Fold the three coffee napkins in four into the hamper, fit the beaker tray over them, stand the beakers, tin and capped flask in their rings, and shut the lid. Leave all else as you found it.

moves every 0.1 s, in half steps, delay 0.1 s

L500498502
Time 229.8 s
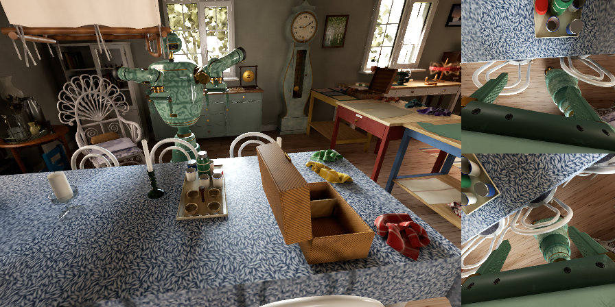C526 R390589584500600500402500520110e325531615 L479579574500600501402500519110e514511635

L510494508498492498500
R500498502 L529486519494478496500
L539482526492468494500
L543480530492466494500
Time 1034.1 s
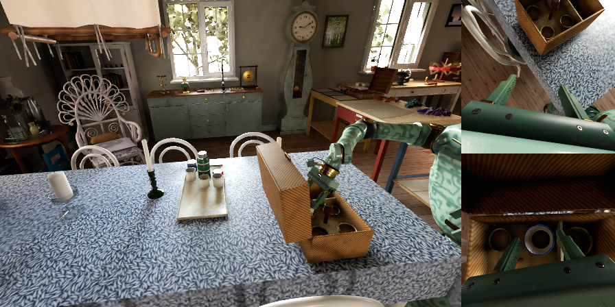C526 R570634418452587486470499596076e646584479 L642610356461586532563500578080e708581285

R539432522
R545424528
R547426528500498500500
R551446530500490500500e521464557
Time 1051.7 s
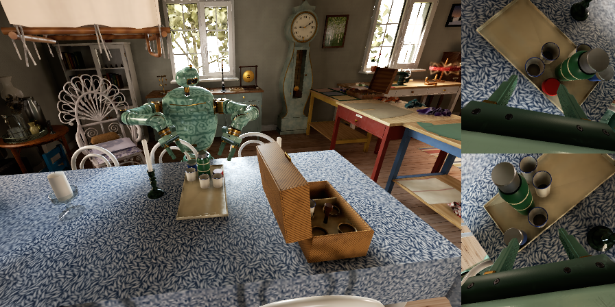C526 R425634520546587481460501408075e338589570 L486634505459587472442499581076e532593591

R533544486498498500500 L481546477
R518528495 L486528491
hold
hold
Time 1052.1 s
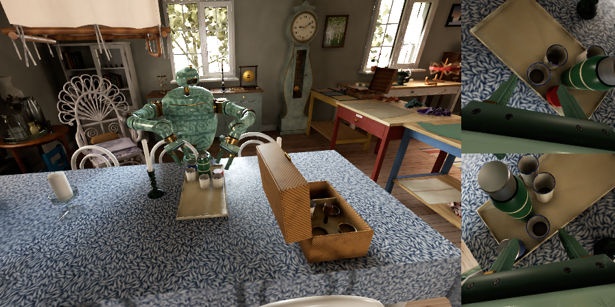C526 R432642517546587481462500408075e346595567 L483642501459587472442499582076e526598586

hold
R510520496e514508503 L490520494e486504497
R520538493e526518501 L481538487
R516528495 L486528491
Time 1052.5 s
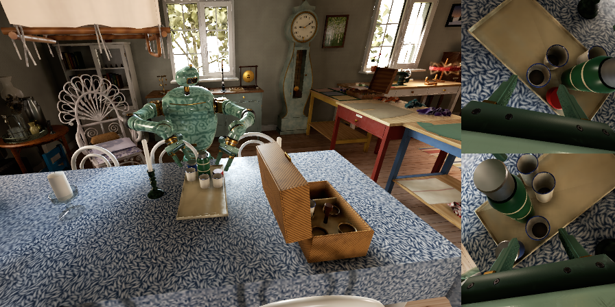C526 R433644516546587481461500408075e347595567 L482645500459587472442500582076e525598586

R506512500 L496512498
hold
hold
hold
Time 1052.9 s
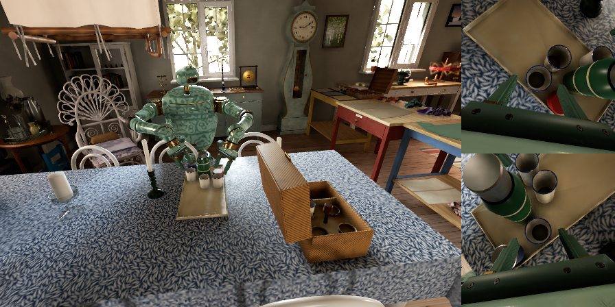C526 R434647516546587481461500408075e350597567 L481648499459587471442500582076e523600585

hold
L498498500
hold
hold
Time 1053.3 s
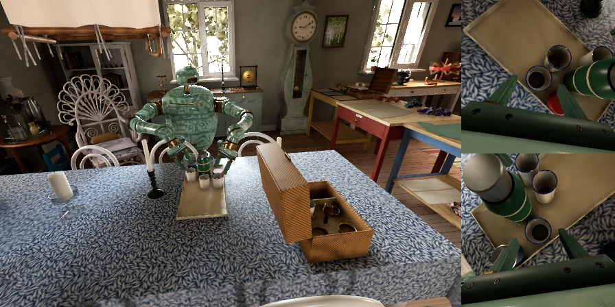C526 R434647516546587481461500408075e350597567 L480648499459587471442500582076e523600584

hold
R508512498 L494512498
R516526495 L488526495
R518532493 L486534493
R518530493 L486532493498500500500
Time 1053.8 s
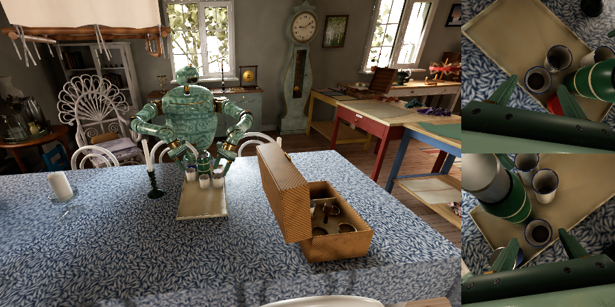C526 R436651515546587481461500408075e353600567 L479652498459587472442500582076e521602583

R518530497 L486530493
R518526495 L488528493
R510516498 L492518496
R504504500
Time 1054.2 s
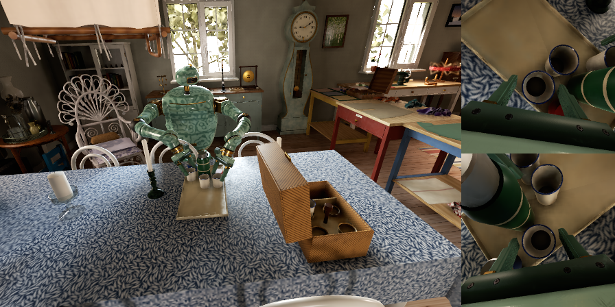C526 R440657513546587481461500408075e357603567 L476658496459587471442500582076e518605582

hold
hold
R500498502500502498494 L500498500500500500494
hold
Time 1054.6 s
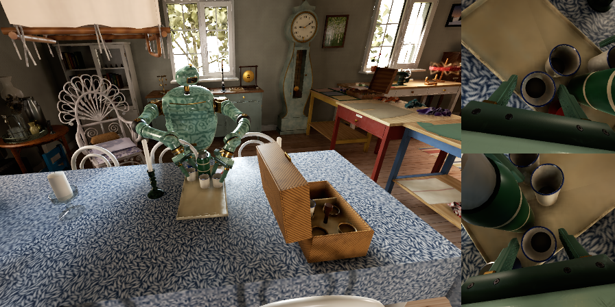C526 R440657513546587481461500408075e357604567 L476659496459587471442500582076e518606582

R498498500500500500494
L500498502500500500494
R500500502500500500494
L500498502500500500494
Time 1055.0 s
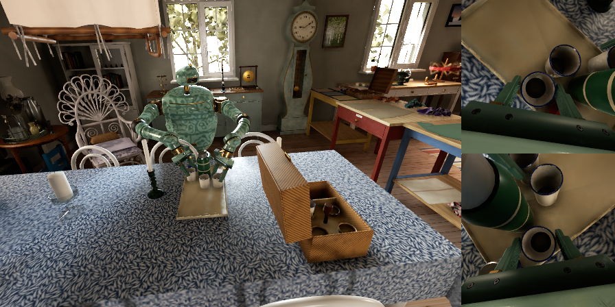C526 R440657513546587481461500408063e357604567 L476659496459587471443500582064e518606582

R500498502500500500494
L500498502500500500494
hold
hold
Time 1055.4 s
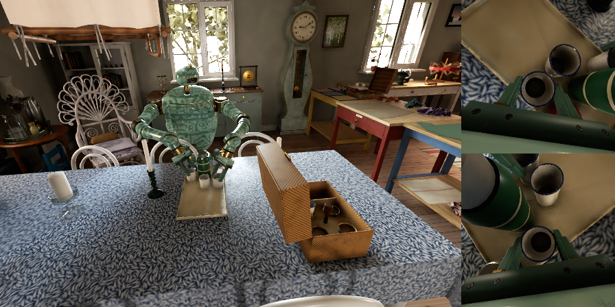C526 R440657513546587481461500408056e357604567 L476659496459587471442500582057e518606582

R500498502498500500494
L500498500500500500494
R498498500
hold
hold
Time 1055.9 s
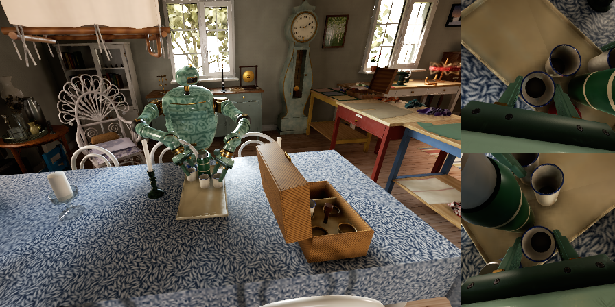C526 R440657513546586480461500408056e357604567 L476659496459587471443500582057e517606582

R496470502 L502468506
R490440502502500500500 L508440510
R476426509502502500500 L517426517
R465432514500506500500e460452502 L525430523e535462518
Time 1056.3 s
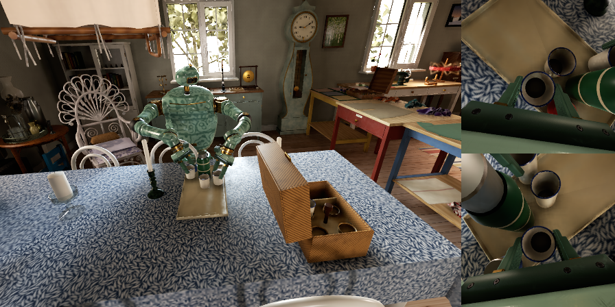C526 R439651513546586480461500408056e355601567 L477652497459587471442500582057e520603583

R461434516500508500500 L527434527
R459434518502510502500 L529434529
R459432518502510502500 L529432529
R457436518500510500500 L527434529
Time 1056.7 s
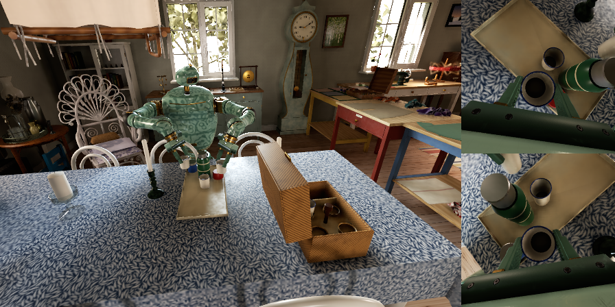C526 R431637516545587478455500411056e346591568 L483638502459587471442500582057e527596587

R453448524500514500500 L518446535500498500500
R447460530500520500500 L508458546500496500500
R445466534500524500500 L502464552500494500500
R445466534502524500500 L502464552500494500500
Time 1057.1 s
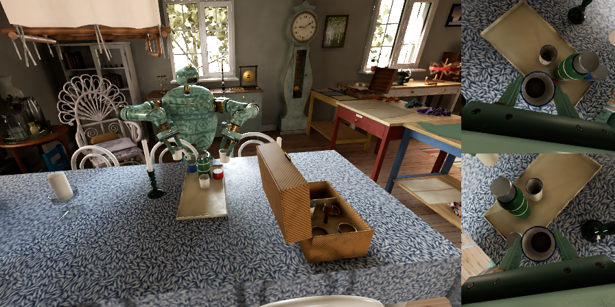C526 R420625522542586471444500417056e332581573 L487626511460587470440501580057e536590595

R445468534502524500500 L502466552500494500500
R443468535502526502500 L502464550502494500500
R443468535500526502500 L502464552502494500500e526476537
R445470534500524500500 L500466552500494500500
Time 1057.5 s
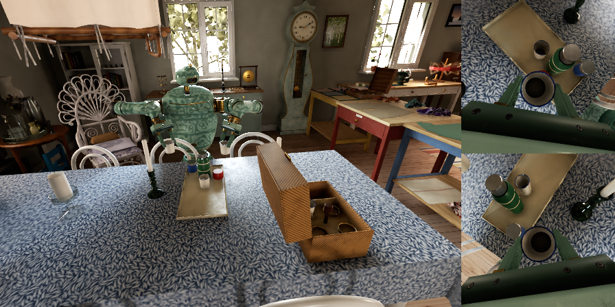C526 R410619528537586466431500427056e324576578 L487619520462587468437501577057e541587600

R449478534502524500500 L492476554500492500500
R451486532502526500500 L482486555502494500500
R453488532500526500500 L478490553502494500500
R453490534500526502500 L476490555500494502500
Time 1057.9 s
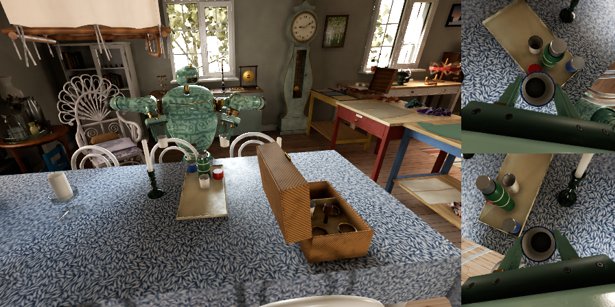C526 R398614536529586459418501443056e314570587 L485614533464587466432501574057e547584609

R455490534502526502500 L477490557500494502500
R455490534502526500500 L476488555502494500500
R453490534500526500500 L476490555502494500500
R451490534500526502500 L476490555500494500500
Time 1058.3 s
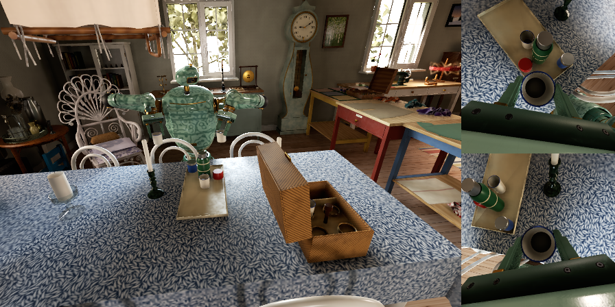C526 R390612543522586455409501458056e310568592 L481612543465586464429501571057e549583613

R453490534500526502500 L478488555500494500500
R459490532502524500500 L480490551502496500500
R473494519502514500500 L485494533502498500500
L495498512
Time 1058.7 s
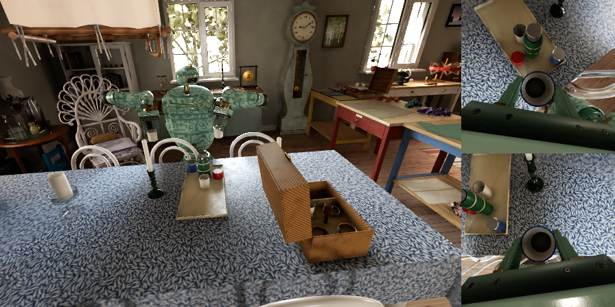C526 R379609550513586451403501476056e304565600 L476609555467587463426501567057e551581617

hold
hold
R500498502
B498504500
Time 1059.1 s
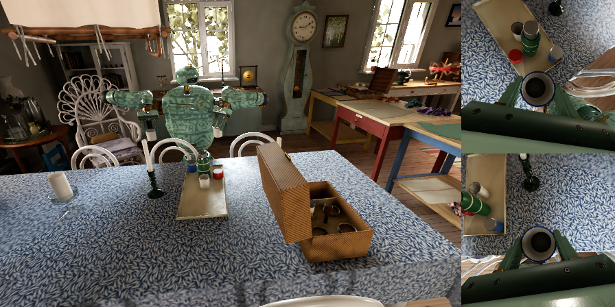C526 R379610550512587452403500477056e304565600 L476610556467587463426500567057e551581617

B494510500
B489518499
B485526499
B482532498
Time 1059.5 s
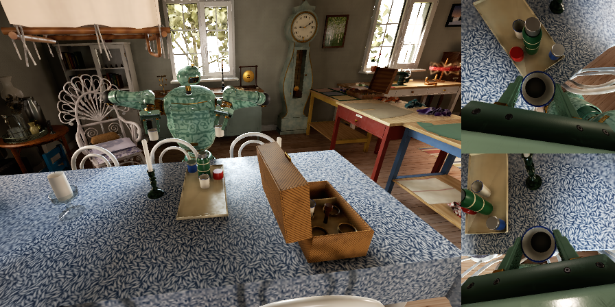C526 R382610553512587452403501477056e308565603 L480610558467587463426500567057e555581620

B479537498
B476541498
B475544498
B474546498
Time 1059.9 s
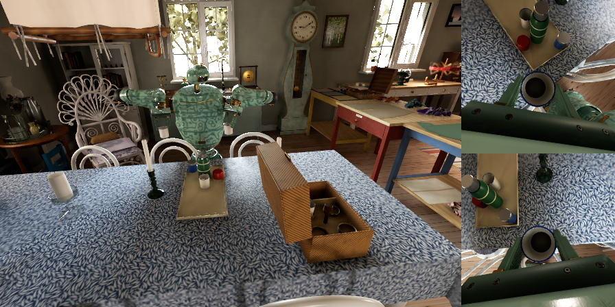C526 R397610563512587452403501477056e322565613 L494610567467587463426500568057e569581629

B474546498
B475544498
B477541498
B479537498
